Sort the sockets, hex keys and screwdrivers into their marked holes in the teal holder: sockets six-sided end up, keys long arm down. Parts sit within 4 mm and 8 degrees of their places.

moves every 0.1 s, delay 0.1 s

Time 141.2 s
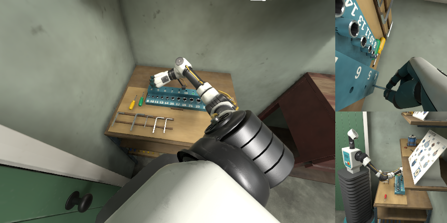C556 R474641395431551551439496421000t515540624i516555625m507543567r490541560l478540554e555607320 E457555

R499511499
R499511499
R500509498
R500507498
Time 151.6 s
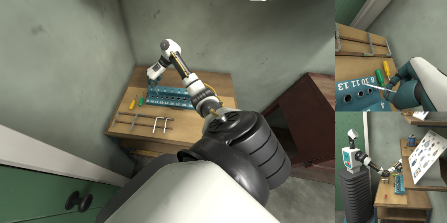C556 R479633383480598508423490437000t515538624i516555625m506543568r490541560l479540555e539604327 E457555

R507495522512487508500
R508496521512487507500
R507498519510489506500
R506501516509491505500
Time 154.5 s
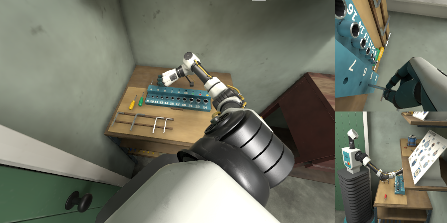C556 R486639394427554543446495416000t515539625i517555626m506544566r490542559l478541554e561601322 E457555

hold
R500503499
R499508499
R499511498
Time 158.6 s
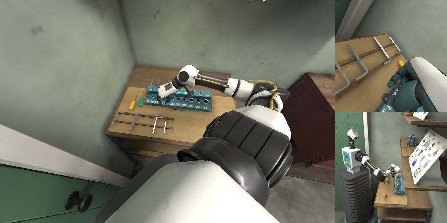C556 R494643356487599502404488476005t515533625i516561626m506543574r490540566l478539560e585586315 E457555

R498503482487510492500
R498504482486511491500
R498504482486511491500
R499504482486510491500
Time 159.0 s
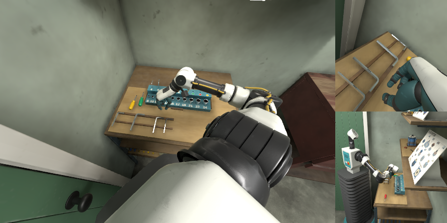C556 R494645348499599483400498492005t515533625i516561626m506543574r490540566l478539560e583593313 E457555

R499506482486510491500
R499507482486510492500
R499508483487510492500
R500510485489509493500
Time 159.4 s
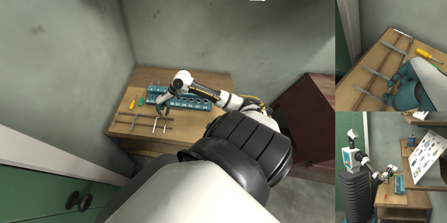C556 R495648339507593463401510507005t515533625i516561626m506543574r490540566l478539560e579600310 E457555

R501511489492506495500
R502513493495503497500
R501510497
hold
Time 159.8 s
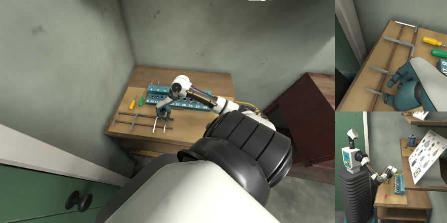C556 R496653334510587451403519514005t515533625i516561626m506543574r490540566l478539560e577606306 E457555

R499500499
hold
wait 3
R498499501
hold
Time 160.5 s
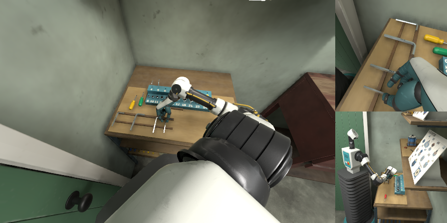C556 R496654334510586451403519514005t515533625i516561626m506543574r490540566l478539560e576608305 E457555

hold
hold
R500504499
R501508498500499499500
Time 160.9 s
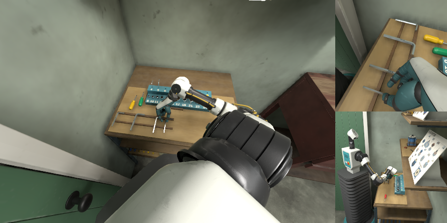C556 R496654334510587451403519514005t515533625i516561626m506543574r490540566l478539560e576608305 E457555

R502511498
R501511499
R501510500
R501508499
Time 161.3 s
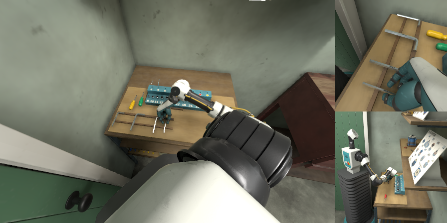C556 R497660334511586451403520513005t515533625i516561626m506543574r490540566l478539560e574611302 E457555

R501504499
R500501499
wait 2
Rt500506499i500496500
R500500499
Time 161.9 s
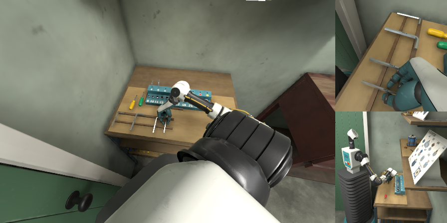C556 R497661334511587451403520513005t515533625i516560625m506543574r490540566l478539560e574612302 E457555

R500499499t500505500i500495500
R500499499t500504500i501496500
Rt500502499i501497499
Rt500506497i501494497m500500498r500500498l501500498
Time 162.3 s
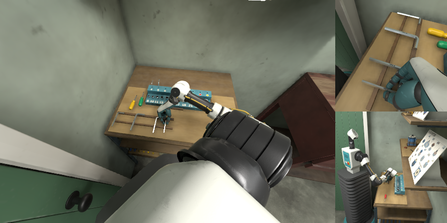C556 R497661334511586451403520513000t515537625i516556626m506543574r490540566l478539560e574612302 E457555

Rm500500497r500500497
Rt500503499i500497499m500500497r500500497l501500497
Rt500502500i500498500m500500497r500500497
R499497500m500500497l500500498
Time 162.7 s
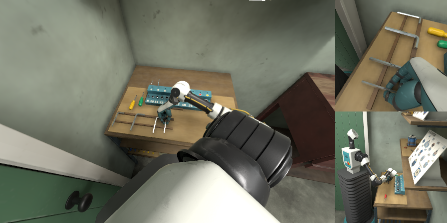C556 R497661334511586451403520513000t515538624i516556625m506544571r490540563l479539557e574612302 E457555

R499492500t500503499r500501498l500501498
R499487499t501504499i501496499
R499485499
R499486499
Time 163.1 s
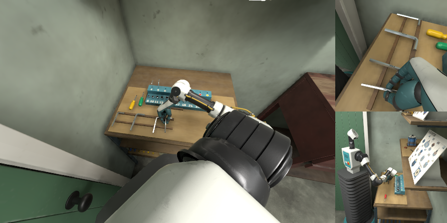C556 R497659334511586451403520513000t515538624i516556625m507544568r490541561l479540555e575610303 E457555

R499491499
hold
hold
hold
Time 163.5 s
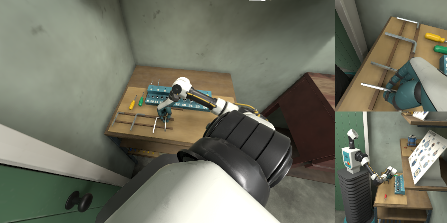C556 R497655334511586451403520513000t515538624i517555625m507544568r490541561l479540555e577607305 E457555

R499491503502498501500
R498482507504496503500
R498479514507493505500
R499481519509490506500
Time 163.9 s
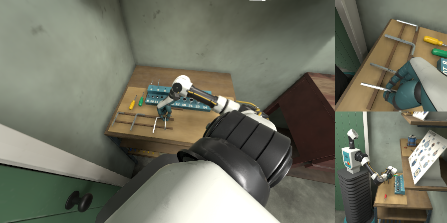C556 R497652336511588454402518511000t515538624i517555625m507544568r490541561l479540555e578604307 E457555

R499482523511488507500
R498483524511487507500
R498484524512487507500
R498486523512487507500
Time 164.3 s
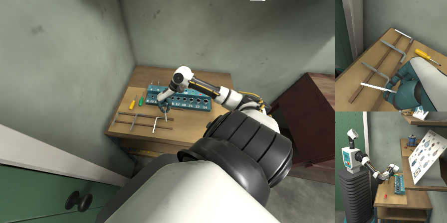C556 R497645345508595469400507497000t515538624i517555625m507544568r490541561l479540555e578598313 E457555

R499487523512487508500
R499488524512487508500
R499488524512487508500
R499488524512487508500
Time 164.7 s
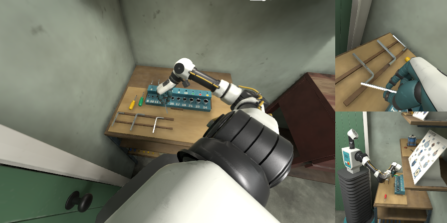C556 R496640357501599487402498478000t515538624i517555625m507544568r490541561l479540555e576595317 E457555

R499489524512488507500
R499490524512488507500
R499490523512487507500
R500490524512487507500
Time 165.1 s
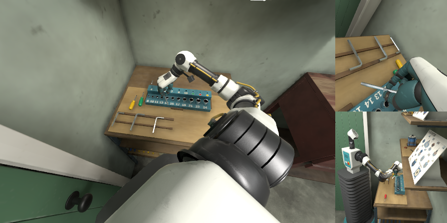C556 R495635369489599505410492457000t515538624i517555625m507544568r490541561l479540555e572595320 E457555

R500491524512487508500
R500492524512487508500
R500493524512487507500
R500494524512487507500
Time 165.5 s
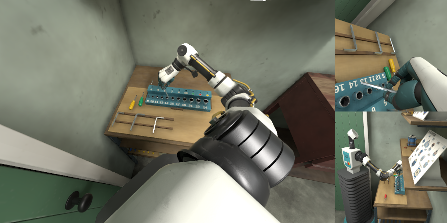C556 R495632379477596517420491441000t515538624i517555625m507544568r490541561l479540555e568595323 E457555

R500495524512487507500
R500496523512488507500
R500498522511489507500
R500502518510490506500
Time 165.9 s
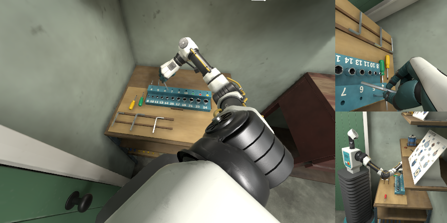C556 R494631390462589527433494426000t515538624i517555625m507544568r490541561l479540555e560596326 E457555

R500506511506493504500
R500509504503497501500
R500506500502499500500
Rt502504499i500497499
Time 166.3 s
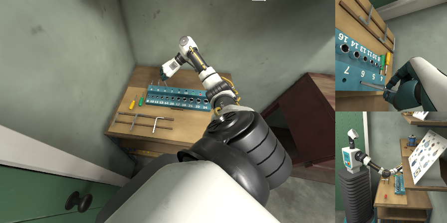C556 R494633396454583531441497419000t515538624i517555625m507544568r490541561l479540555e554597328 E457555

hold
hold
hold
hold
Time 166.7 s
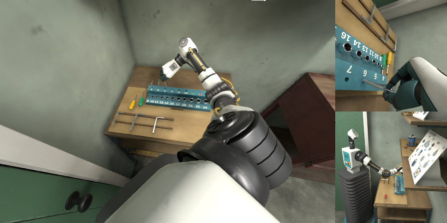C556 R494634396454583531442498419000t517537624i516555625m507544568r490541561l479540555e554597328 E457555

hold
R500497498
hold
hold
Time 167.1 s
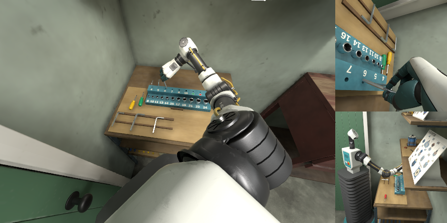C556 R494634396454583531442498419000t517537624i516555625m507544568r490541561l479540555e554597328 E457555

hold
R496500498502498497500
R492502498504497494500t499504499
R490503499503497495500
R492502501
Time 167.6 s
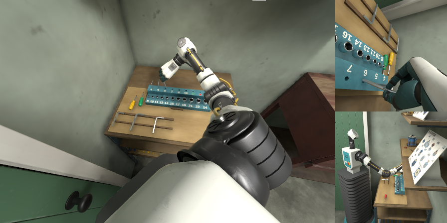C556 R493635396456584532443503418000t516538624i516555625m507544568r490541561l479540555e551598328 E457555

R494502501
R497502501501500500500
R502500498505500505500
R506498495508500510500
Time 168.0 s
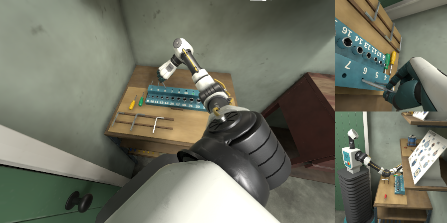C556 R490636397457584533445504417000t515538624i516555625m507544568r490541561l479540555e547599329 E457555

R510497492509500513500
R510497491510500514500
R509498491510500514500t501505499i501496499
R508499491510500514500t501506498i501495498m500500499r500501499
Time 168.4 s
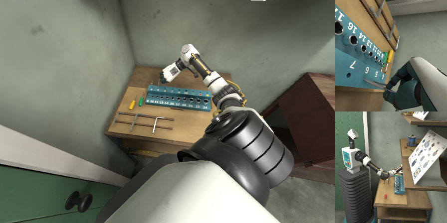C556 R493636395444571543444505418000t515538624i516555625m507544568r490541561l479540555e563597324 E457555

R508501492510500514500t501505498i501496498l500500499
R508502493509500513500t500504499i500497499
R506502495506500508500
R503502497r500500501l500500501
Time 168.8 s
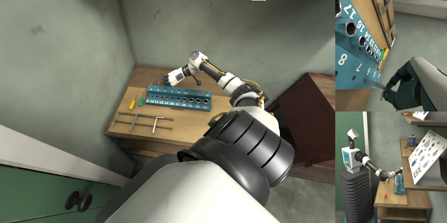C556 R496636393432552551442505418000t516538624i516556625m507544567r490542560l479540554e576591320 E457555

R500501498
R499500498
hold
hold
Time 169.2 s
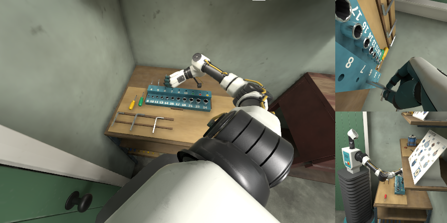C556 R497637392431549553442506419000t516538624i516556625m507544567r490542561l478540555e577590319 E457555

R499503499
R499509499
R499512499
R500511499
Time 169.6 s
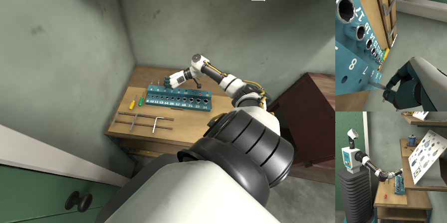C556 R497639392431549552442505418000t516538624i516556625m507544567r490542561l478540555e576592319 E457555

R500509498
R500507499
R499504499
hold
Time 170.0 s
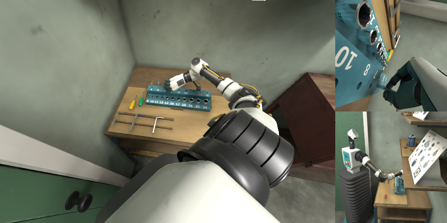C556 R497644392431550552442505418000t516538624i516556625m507544567r490542561l478540555e574595318 E457555

hold
hold
Rt500502499i500498499
Rt500499500i500499500
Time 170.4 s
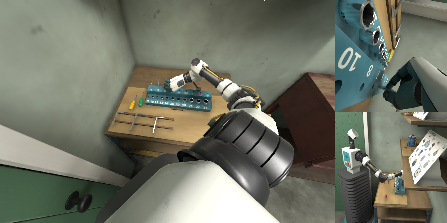C556 R497645392431550552442505418000t516538624i516556625m507544567r490542561l478540555e574596318 E457555

Rt500498500i500502500
Rt500496500i499504500
Rt500493500i499508500m500500502r500500501l500500501
Ri499506500m500499503r500500502l500499502
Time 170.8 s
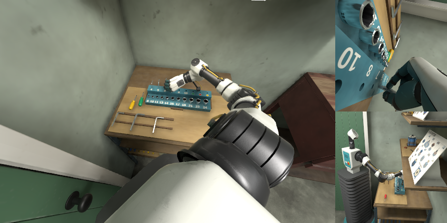C556 R497644392431550552442505419000t516536624i516558625m507544567r490542561l478540555e574596318 E457555

Rm500500505l501499503
Rm500499503r500500502
R503496497m500500502r500500502
R508493493t499500500m500501502l500500502
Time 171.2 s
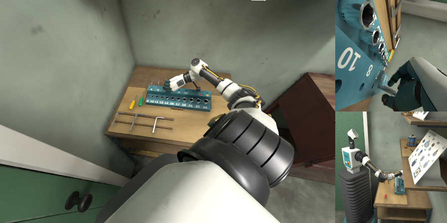C556 R497644392431550552442505419009t516530624i515564625m507543572r490541563l479539558e574596318 E457555

R508490489498501499500r500500502
R503490486496502498500r500499501
R494491484492505496500r500499501
R484493482488507495500
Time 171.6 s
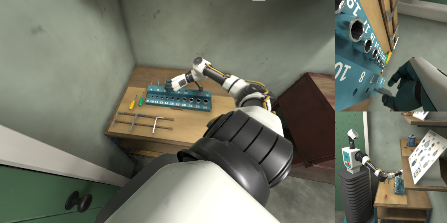C556 R500642389432552552441504419009t515530624i515564625m507544574r490541565l479539560e580589318 E457555

R477495482486509494500
R474497483486509493500
R473497484486509493500
R472497485485510493500
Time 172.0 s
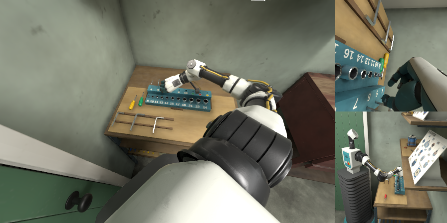C556 R492641382444567548432496427009t515530624i515564625m507544574r490540566l479539560e581589317 E457555

R472498485485510492500
R472498485485510492500
R472498486486510493500
R472499486485511493500
